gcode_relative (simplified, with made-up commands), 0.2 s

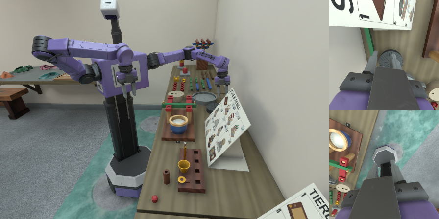R 395 -99 1081, 0 0 -100, -12 -99 0, 39. L 558 486 957, 18 -3 -98, -83 -54 -14, 38. Base. Camera 1186 -440 1434, -72 51 -47, 60 80 -4

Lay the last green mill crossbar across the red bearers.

T2 G91 G1 X25.6 Y23.6 Z-28.9 A-0.3 B-1.5 C6.3 S37.9
